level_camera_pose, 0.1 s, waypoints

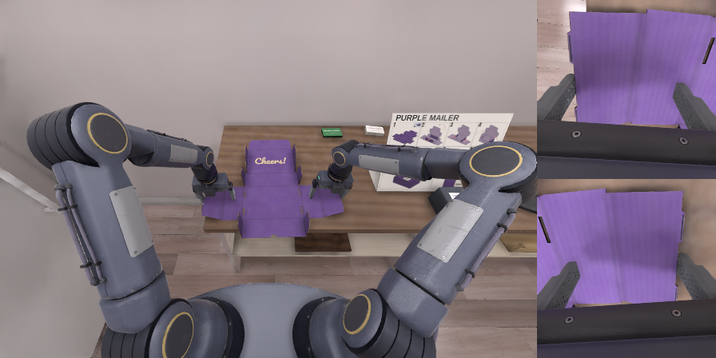R 219 672 443, -7 100 0, 100 7 3, 105. L -189 673 432, 7 100 0, 100 -7 3, 105. Base. Head 0 52. Camera 1511, 0 79 61, 100 0 0
R555668361493600500600507503105 L453668358507600500600493503105 B500500500 E500500

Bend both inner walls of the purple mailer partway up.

R544650361494600500600506503104 L464650358506600500600494503104 E495500
